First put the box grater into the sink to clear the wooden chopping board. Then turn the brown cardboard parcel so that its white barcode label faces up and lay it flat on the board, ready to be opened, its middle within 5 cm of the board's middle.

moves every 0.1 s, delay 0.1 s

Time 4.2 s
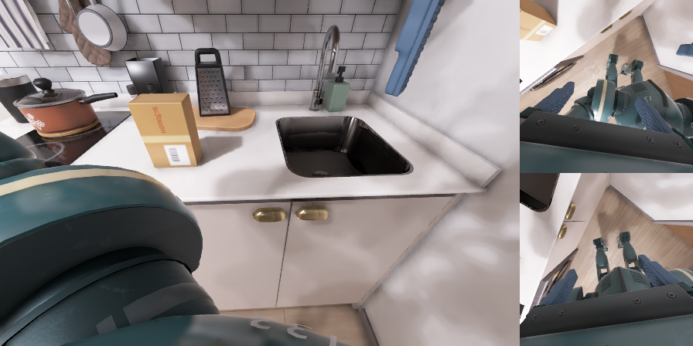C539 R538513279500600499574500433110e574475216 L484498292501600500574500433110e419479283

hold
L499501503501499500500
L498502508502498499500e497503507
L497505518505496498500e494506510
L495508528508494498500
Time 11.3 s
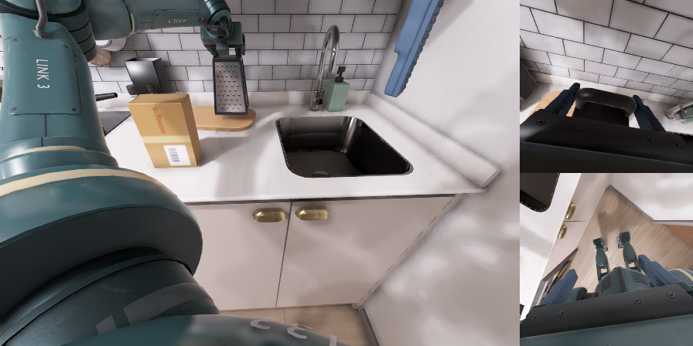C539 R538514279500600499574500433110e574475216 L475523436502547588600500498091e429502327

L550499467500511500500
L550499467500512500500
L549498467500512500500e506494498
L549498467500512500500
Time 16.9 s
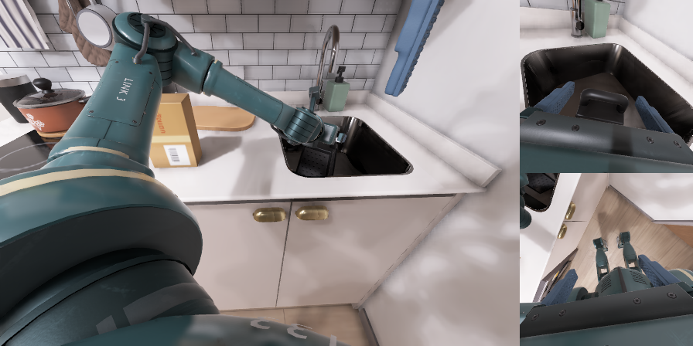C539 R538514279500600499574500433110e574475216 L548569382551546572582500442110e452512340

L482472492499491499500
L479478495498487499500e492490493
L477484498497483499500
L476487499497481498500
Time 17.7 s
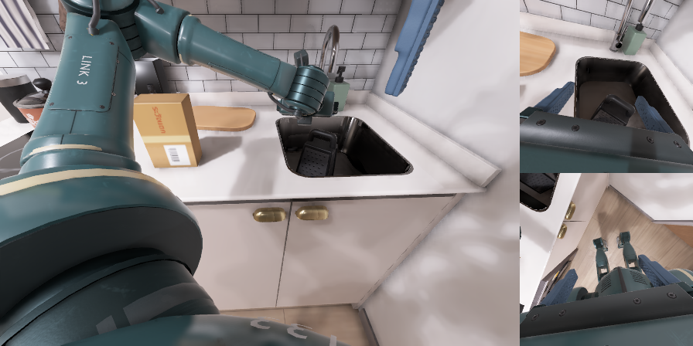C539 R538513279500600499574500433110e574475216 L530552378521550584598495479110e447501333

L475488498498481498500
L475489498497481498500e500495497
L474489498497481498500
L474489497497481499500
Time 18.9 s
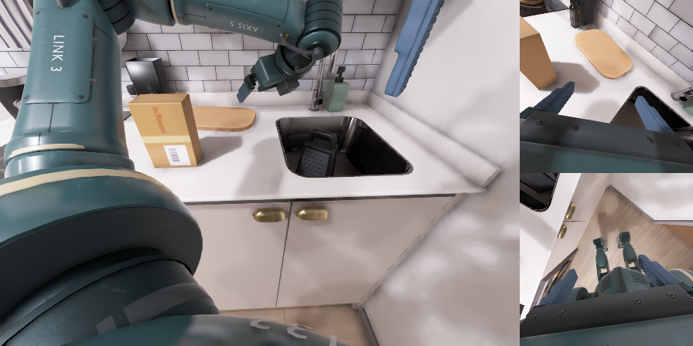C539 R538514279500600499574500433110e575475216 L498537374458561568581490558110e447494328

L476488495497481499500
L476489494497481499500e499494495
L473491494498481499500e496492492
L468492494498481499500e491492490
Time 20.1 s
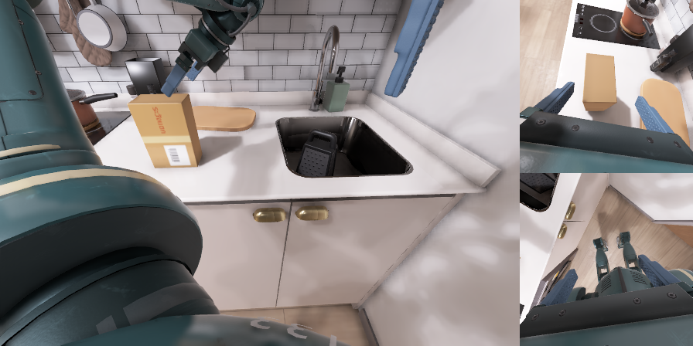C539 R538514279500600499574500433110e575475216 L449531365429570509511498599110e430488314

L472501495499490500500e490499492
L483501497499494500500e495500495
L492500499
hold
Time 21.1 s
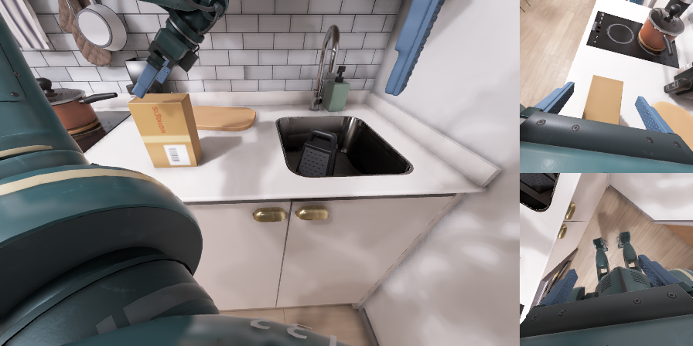C539 R538513279500600499574500433110e574475216 L436532363430571496494500600110e425487310

L501516501
L501521501501500501500
L501524501
L501523501e503500504
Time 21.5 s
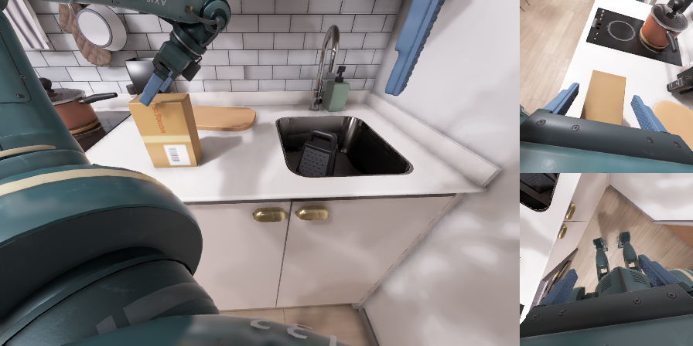C539 R538513279500600499574500433110e574475216 L436538363429571496494500600094e424489312

L501518500e507496501
L501511500e507495499
hold
L500501500
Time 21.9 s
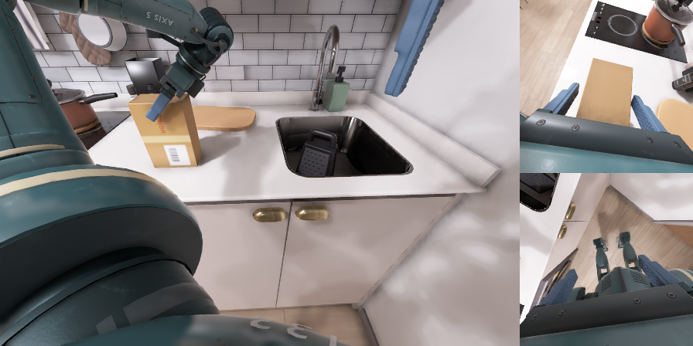C539 R538514279500600499574500433110e574475216 L437545364429570496494500600094e426488313

hold
hold
L500500500500500500465
hold
hold
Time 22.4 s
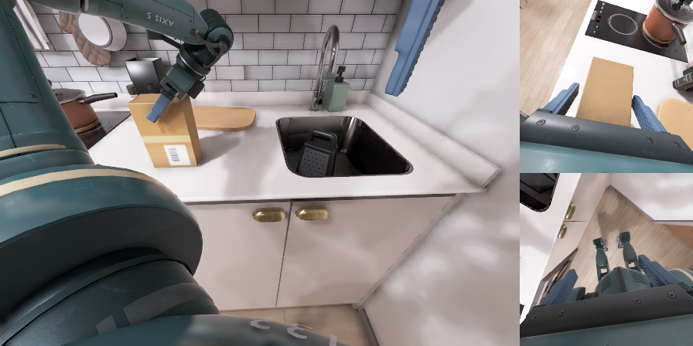C539 R538513279500600499574500433110e574475216 L437546364429570496494500600093e426488313

hold
hold
hold
L500496500
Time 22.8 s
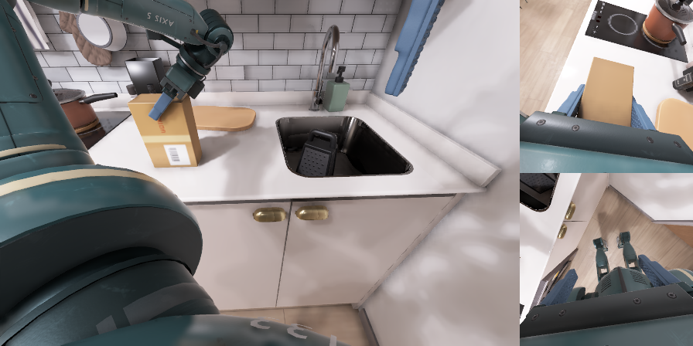C539 R538513279500600499574500433110e574475216 L437546364429570496494500600069e426488313

L500490500
L500484500
L500481500
L501484500
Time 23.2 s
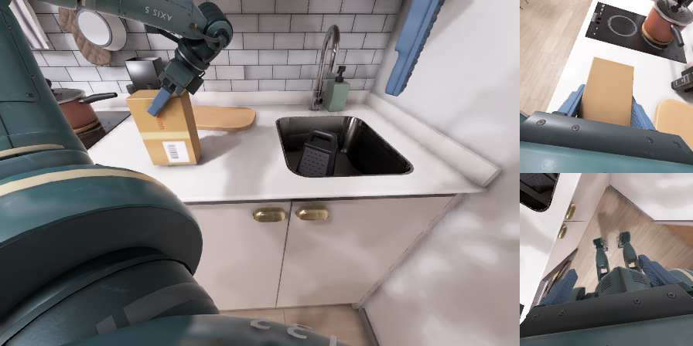C539 R538513279500600499574500433110e574475216 L437543363429571496494500600069e427487311

hold
hold
hold
L500498502499502501500
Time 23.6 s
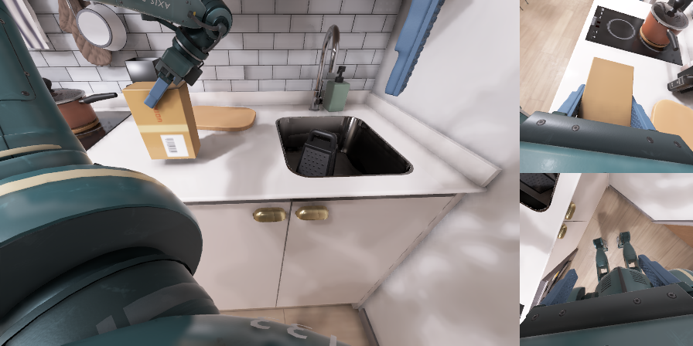C539 R538513279500600499574500433110e574475216 L437539364429571496494500600069e427486310

L501497506498504502500
L503496512497507504500
L504495517495510506500
L505494521493513507500
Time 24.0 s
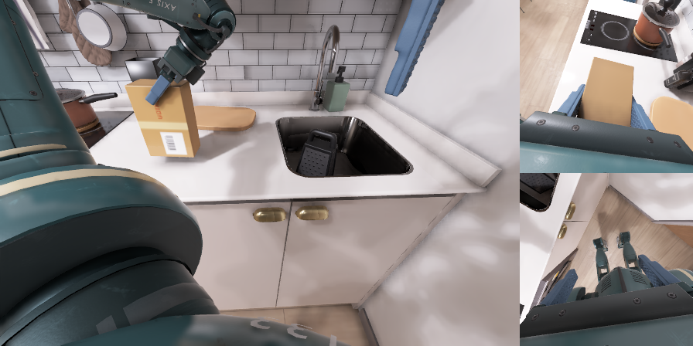C539 R538513279500600499574500433110e574475216 L437538367426568499502503600069e429486312

L505494524493515508500
L505494526493516508500
L506493526493516508500
L506493526492515508500
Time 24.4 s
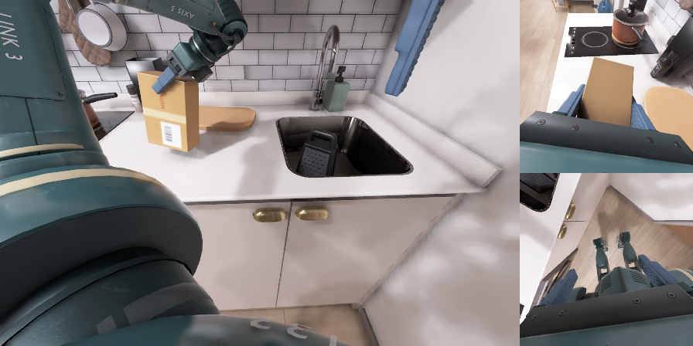C539 R538513279500600499574500433110e574475216 L439536378420559509523515596069e436486316

L506493526492516508500
L506493526493516508500e509504508
L506493525493516508500e503508510
L506494526493515508500e503508510
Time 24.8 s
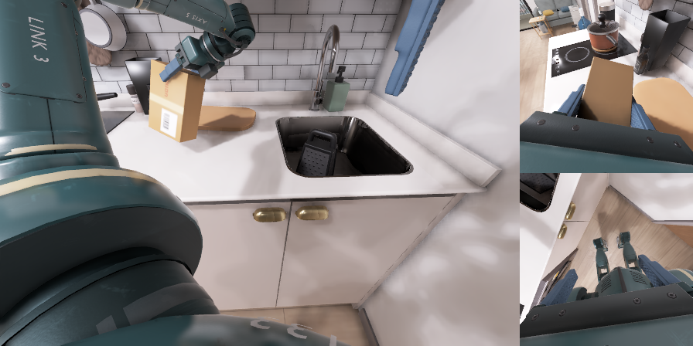C539 R538513279500600499574500433110e574475216 L442533389417551522541529586069e441487320

L506495526492515509500e506506508
L506496526492516509500e503508509
L507498526492516508500e500509509
L506501526493516508500e500510509
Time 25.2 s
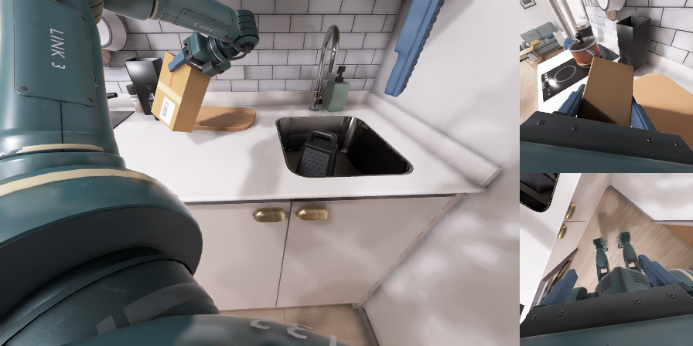C539 R538514279500600499574500433110e574475216 L444532400418545536555544571069e442491324

L507505526493516509500e499513510
L507508525492515509500e500512510
L507509525492515508500
L508509526493516508500e502508507
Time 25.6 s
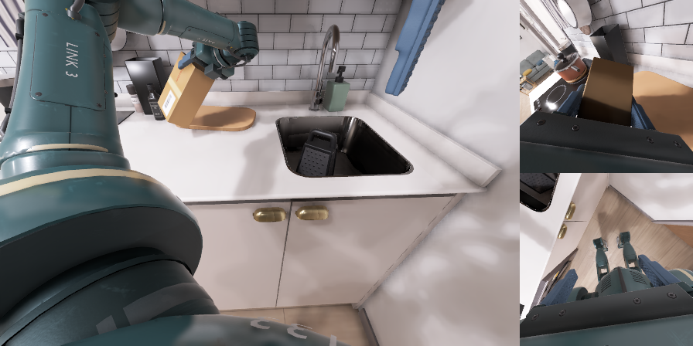C539 R538514279500600499574500433110e574475216 L447534411423540550563558551069e442496328

L508509526493516509500e498513509
L508510525492515509500e498513509
L507510525492515508500e500510507
L508509525492516508500
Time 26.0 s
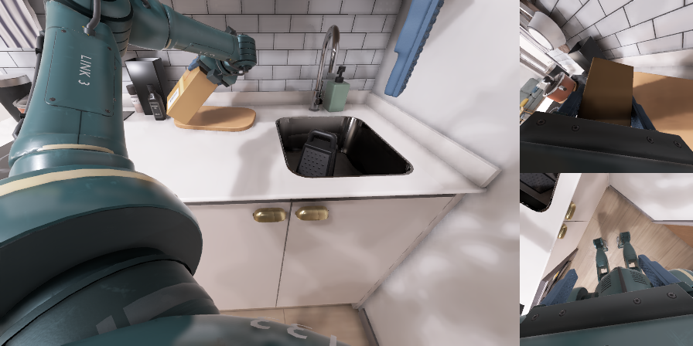C539 R538514279500600499574500433110e575475216 L451539423431537562565570529069e442501331

L508509525492516509500
L508510525493515509500
L508511524493515509500
L507512520494513507500
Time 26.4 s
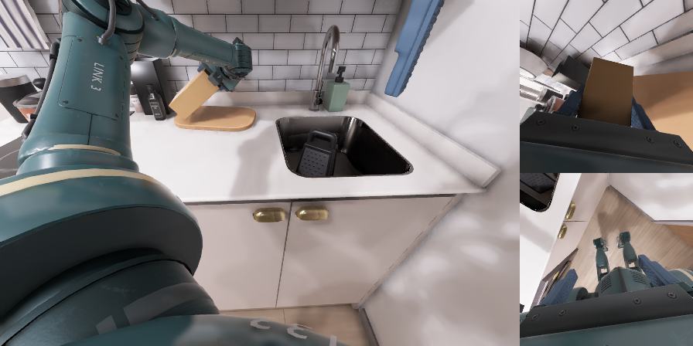C539 R538514279500600499574500433110e575475216 L454544434443538573560579506069e443504334

L505512515495510506500
L503512510497506504500
L502512505498503503500
L501509501
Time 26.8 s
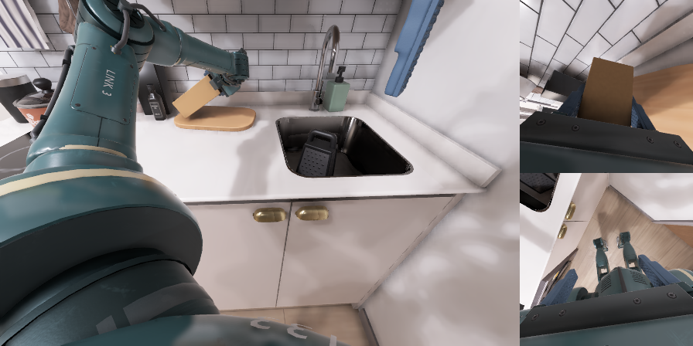C539 R538514279500600499574500433110e575475216 L456549440450539578555583493069e445507336

L500505499500501501500
L500503499
hold
hold
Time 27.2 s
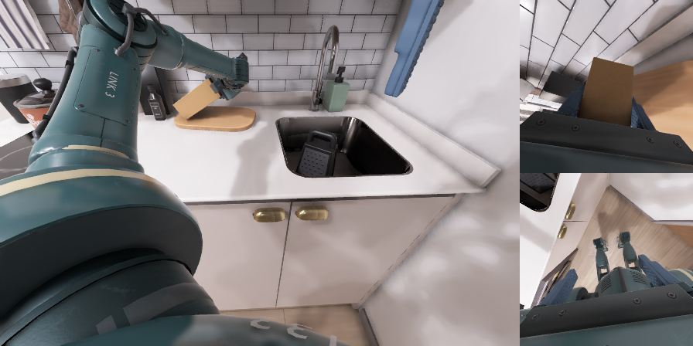C539 R538514279500600499574500433110e574475216 L456551440451538578553584493069e445508337

L503504500499500499527
L507508500499500498500
L513513499
L516514499
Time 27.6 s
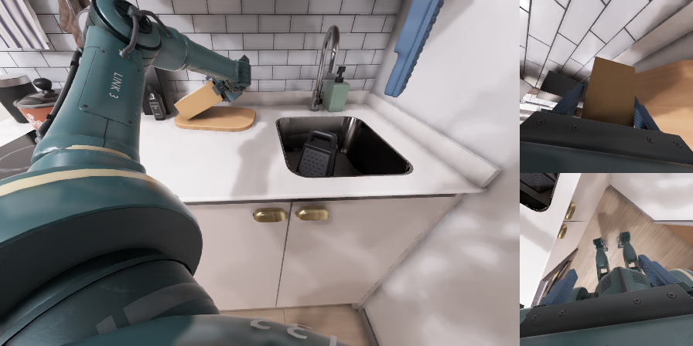C539 R538514279500600499574500433110e575475216 L458554440451539578554584493083e446508337

L516516498500499499500
L514517498e510508505
L511516498
L508514498
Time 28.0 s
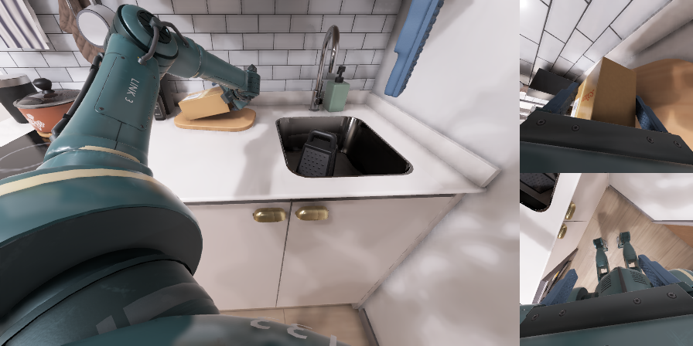C539 R538514279500600499574500433110e574475216 L464561439450539578555583493096e451511339

L507510499
L505507499
hold
hold
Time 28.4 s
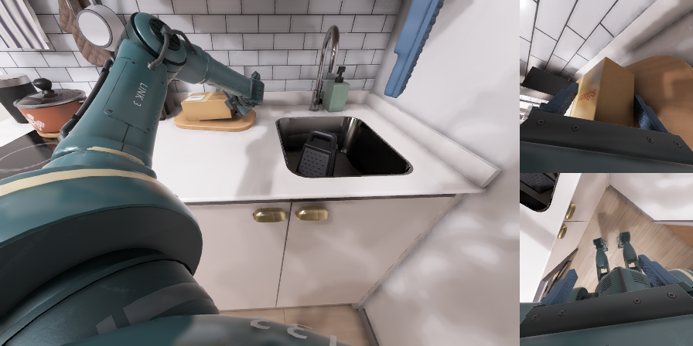C539 R538514279500600499574500433110e575475216 L467565439450539578555583493096e454513340

hold
L501500499
L504499499500501500500
L507499499
L510498498
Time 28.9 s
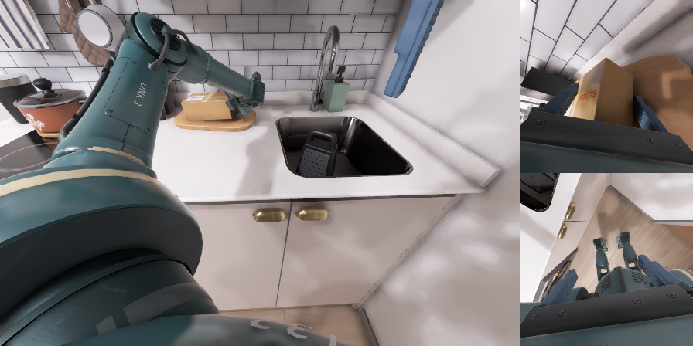C539 R538514279500600499574500433110e575475216 L468565439451539578555583493096e454513340

L514497497
L518494496
L521491492e508498499
L524487487e503498499
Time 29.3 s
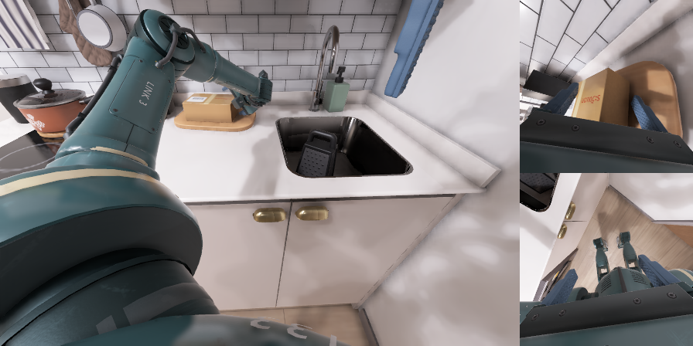C539 R538514279500600499574500433110e575475216 L474563437451539578555583493096e458512340

L527482480e501494497
L528479474e499492496
L528478471e501490495
L525480473e501492496
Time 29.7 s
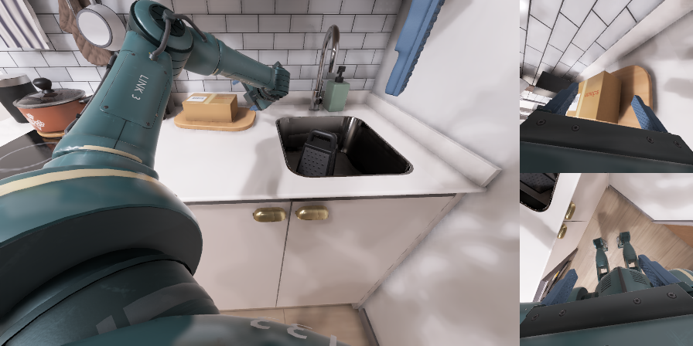C539 R538513279500600499574500433110e574475216 L486555428451539578555583492096e458510339

L519485480e501497499
L511491488e500499500
L505496495
L502499498
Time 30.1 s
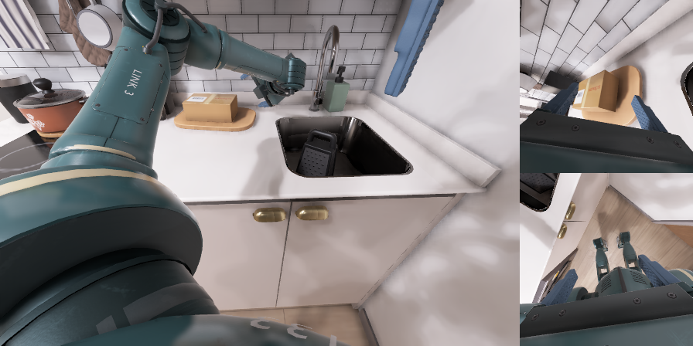C539 R538514279500600499574500433110e574475216 L493550420451539578554584492096e459508338

hold
hold
hold
hold
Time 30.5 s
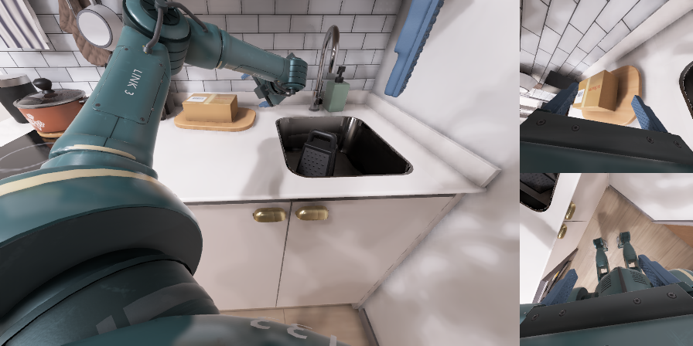C539 R538514279500600499574500433110e575475216 L493550420451539578554584492096e459508338

hold
hold
hold
hold
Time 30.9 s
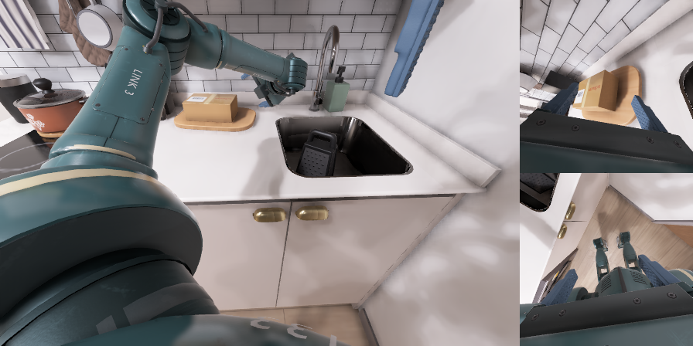C539 R538514279500600499574500433110e575475216 L493550420451539578554583492096e459508338

done
